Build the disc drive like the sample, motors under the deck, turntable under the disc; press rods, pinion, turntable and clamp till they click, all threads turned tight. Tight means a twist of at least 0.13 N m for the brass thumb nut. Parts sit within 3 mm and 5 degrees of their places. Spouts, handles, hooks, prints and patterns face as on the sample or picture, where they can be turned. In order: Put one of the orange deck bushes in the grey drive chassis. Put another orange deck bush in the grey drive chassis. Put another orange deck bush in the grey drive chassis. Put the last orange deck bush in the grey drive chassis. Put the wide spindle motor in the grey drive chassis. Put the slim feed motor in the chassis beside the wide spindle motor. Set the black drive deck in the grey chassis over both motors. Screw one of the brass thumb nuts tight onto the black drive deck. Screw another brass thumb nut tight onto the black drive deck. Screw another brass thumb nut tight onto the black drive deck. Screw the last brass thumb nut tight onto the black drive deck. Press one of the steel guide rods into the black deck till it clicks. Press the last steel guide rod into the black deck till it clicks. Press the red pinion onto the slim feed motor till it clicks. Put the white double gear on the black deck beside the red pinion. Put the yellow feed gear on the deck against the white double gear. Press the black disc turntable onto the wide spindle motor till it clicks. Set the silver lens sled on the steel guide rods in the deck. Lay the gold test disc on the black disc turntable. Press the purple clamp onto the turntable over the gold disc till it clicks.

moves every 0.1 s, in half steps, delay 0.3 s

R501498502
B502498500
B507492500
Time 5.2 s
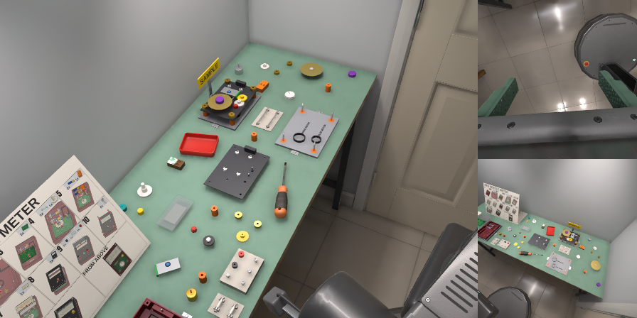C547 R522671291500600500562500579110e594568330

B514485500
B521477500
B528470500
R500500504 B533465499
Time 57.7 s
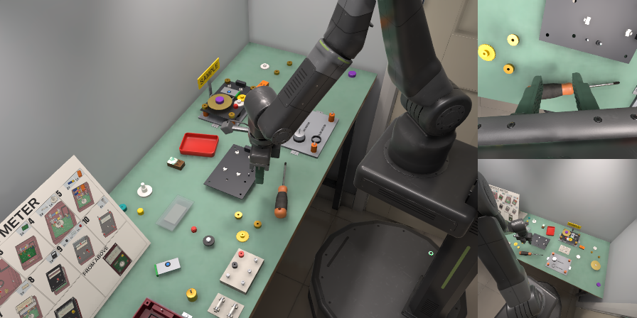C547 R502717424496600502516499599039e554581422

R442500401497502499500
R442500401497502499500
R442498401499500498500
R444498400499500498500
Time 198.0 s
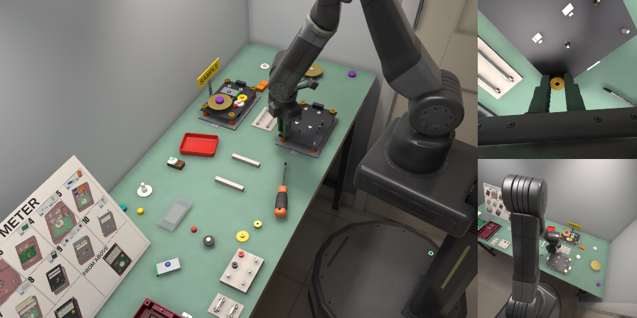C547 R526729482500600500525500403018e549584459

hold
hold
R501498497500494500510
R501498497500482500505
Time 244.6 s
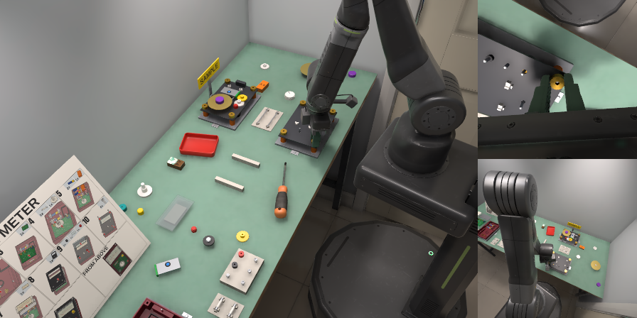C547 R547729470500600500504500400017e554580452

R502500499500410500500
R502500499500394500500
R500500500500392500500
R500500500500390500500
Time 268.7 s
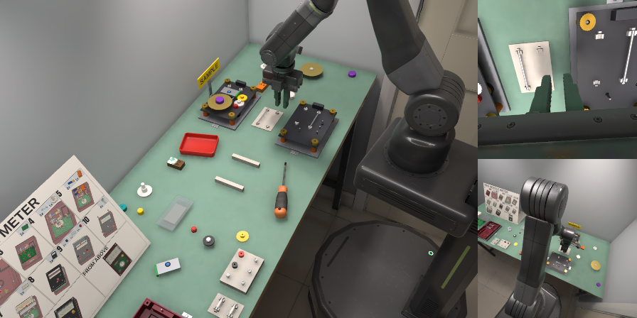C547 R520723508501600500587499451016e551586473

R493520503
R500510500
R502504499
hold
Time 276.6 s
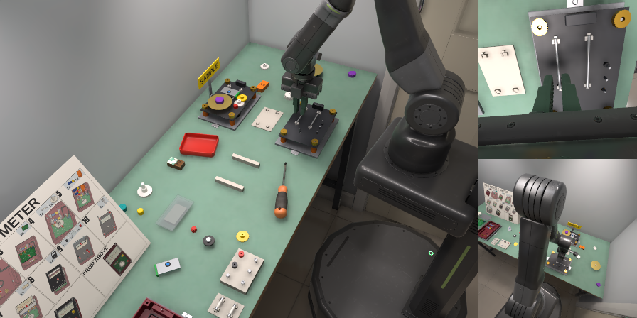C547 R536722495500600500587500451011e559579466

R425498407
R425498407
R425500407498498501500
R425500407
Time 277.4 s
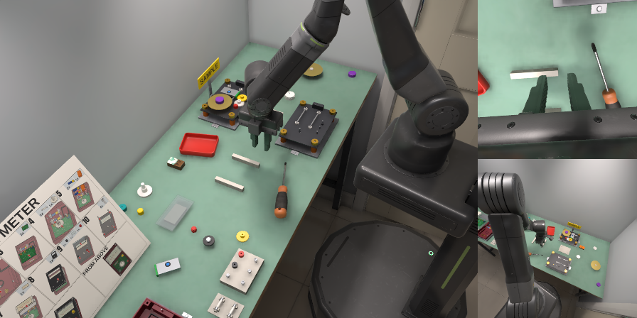C547 R503722455500600500588500453027e548583441

R426500409
R426500409
R426500409501498502500
R427500411
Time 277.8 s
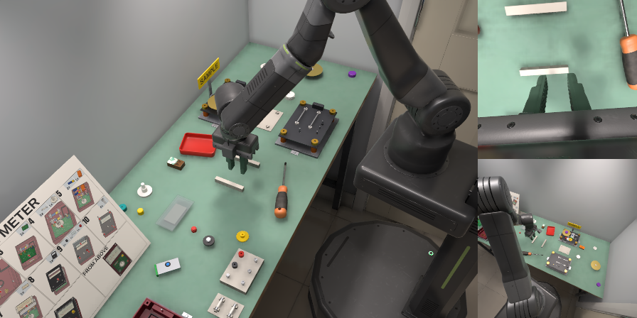C547 R486722435500600500589500454027e542589429

R430506411
R433516419498498501500
R448528436
R466534456
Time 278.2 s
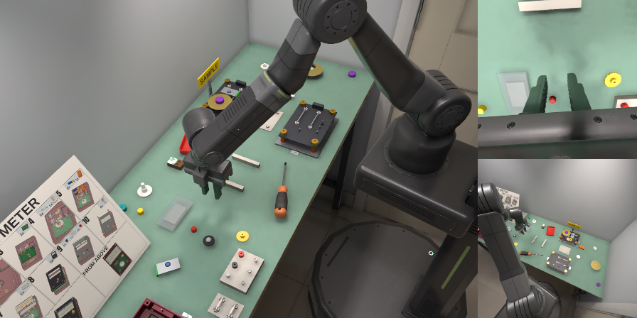C547 R470722415500600501589500454027e535598418

R483530477
R494522492
R499510498
hold
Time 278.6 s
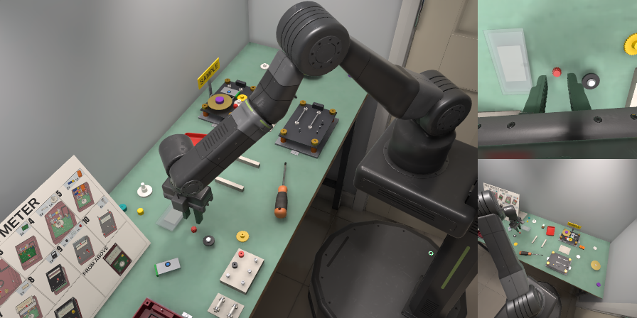C547 R461729404500600500589500455027e529607412

R503498501
hold
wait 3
R503498501
hold
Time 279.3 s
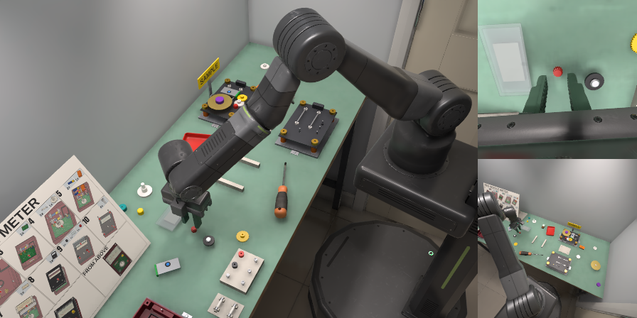C547 R461731404500600500589500455027e528608412

hold
R503506501
R504518503
R503526501
R503528501
R503522501
R503514501
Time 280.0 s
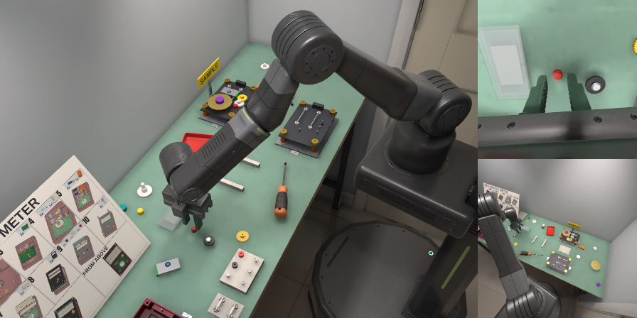C547 R461735404500600500589500455027e527610411

hold
hold
R502498499500500500473
hold
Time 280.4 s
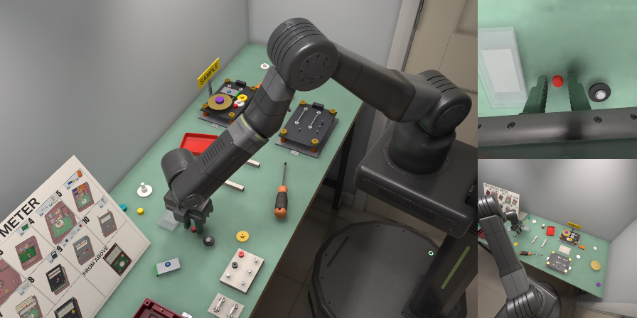C547 R461738404500600500589500455027e525613411

hold
hold
hold
hold
hold
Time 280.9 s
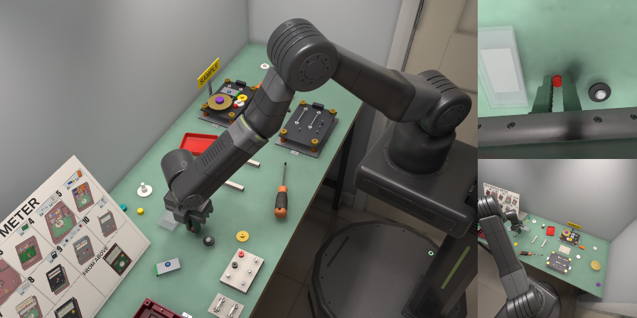C547 R461738404500600500589500455011e525613411

hold
R503484501
R504466503
R514440511
R528420522
R551422542
R574442563500502500500
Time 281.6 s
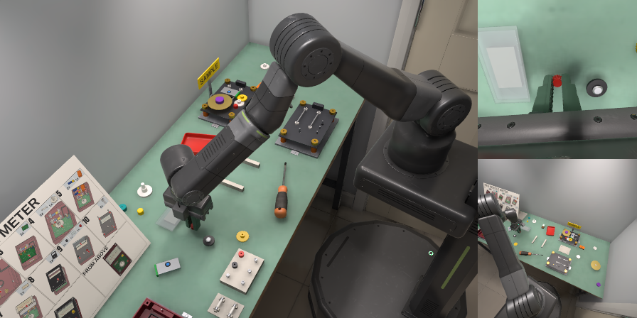C547 R462731405500600500589500455011e528608412

R586466575
R592484578
R593496580
R593498580
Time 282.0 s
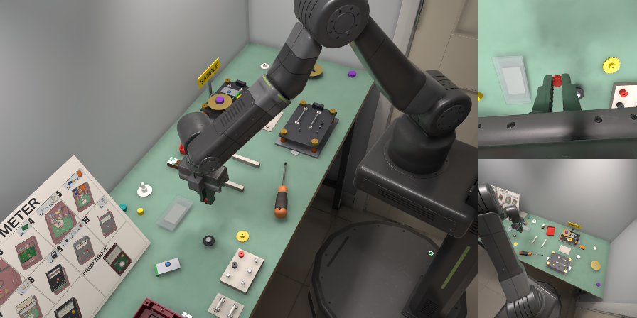C547 R476719417499600500589500455011e540592421

R593498580502502499500
R595498579
R595500579500502500500
R593500580
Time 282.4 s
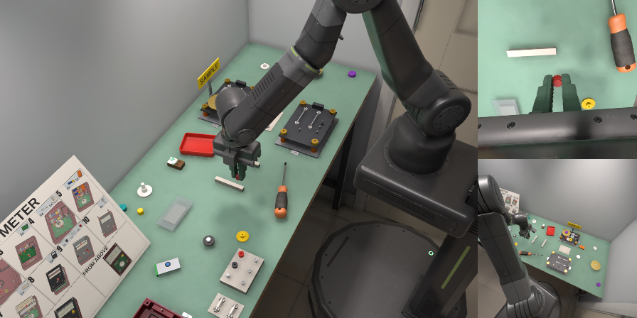C547 R496718435500600500589500454011e549583430

R593498580
R593498580
R594500582502502499500
R593500580
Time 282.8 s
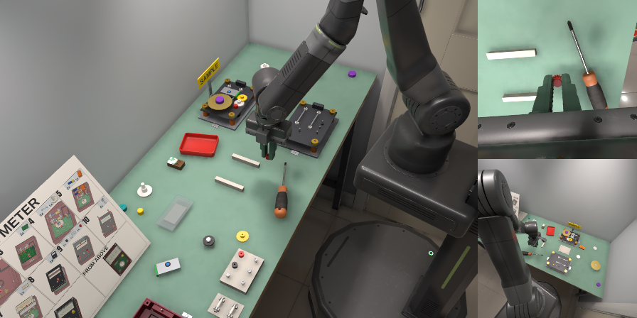C547 R517718452499600500588500453011e558577439

R589500577
R586502575
R574506563501502497500
R556508549
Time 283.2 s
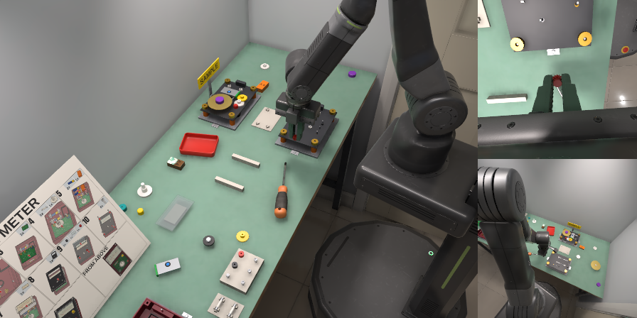C547 R537718470499600500588501452011e565574449

R535512532
R519512517
R508506507
R503502501
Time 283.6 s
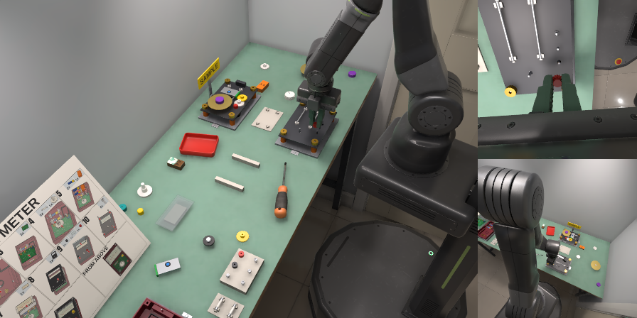C547 R550720480500600500588500452011e567573457

hold
hold
hold
hold
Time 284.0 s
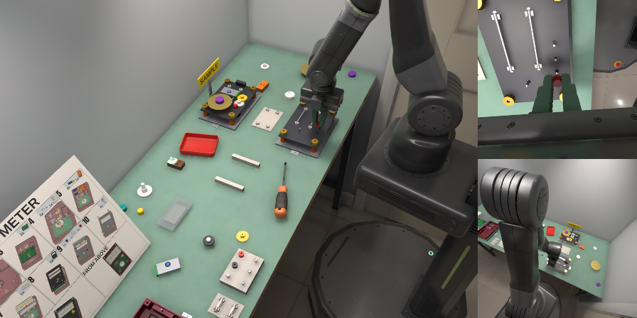C547 R551721481500600500588500452011e566574459

hold
R500500500
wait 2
R500510500
R500518500
R500522500
R502520499
R502518499
R502514499
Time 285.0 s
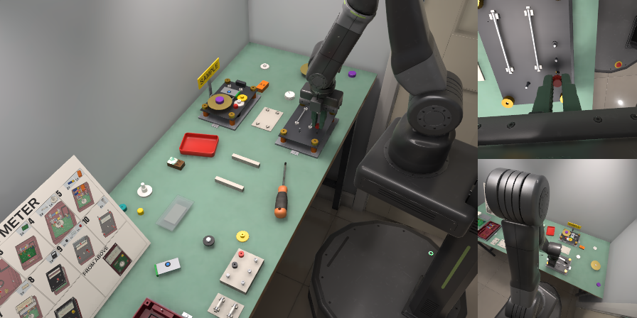C547 R550724481500600500588500452011e561577460

R503512501
R503510501
hold
R500502500
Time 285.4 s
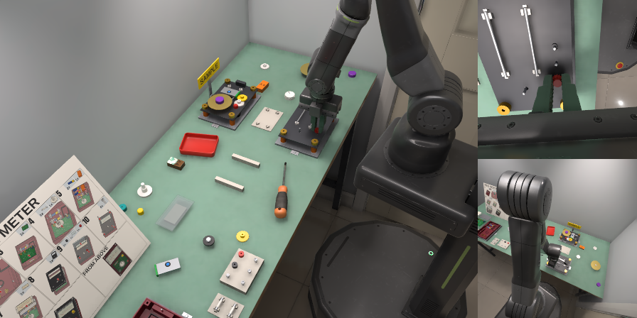C547 R551728481500600500588500452011e557579462

hold
hold
R500506500
R502512499
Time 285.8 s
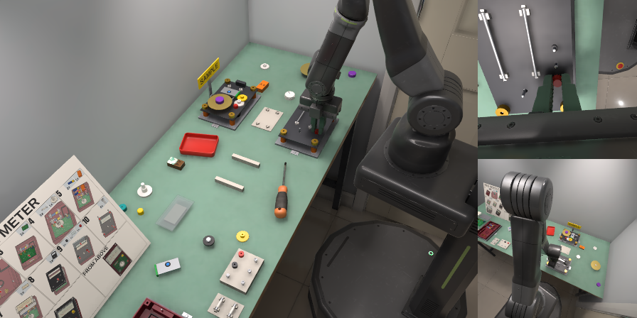C547 R551729481500600500588500452011e556580462

R502516499
R500518500
hold
hold
R500510500
